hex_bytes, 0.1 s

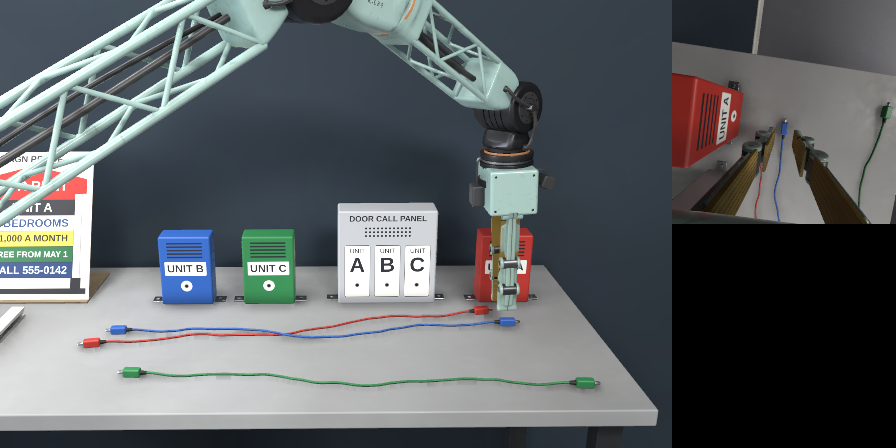R 303 519 1226, 5 100 0, 2 0 -100, 34. Base. Camera 584, 0 30 95, 100 0 0

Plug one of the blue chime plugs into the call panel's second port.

800800800800800800CDE800800800
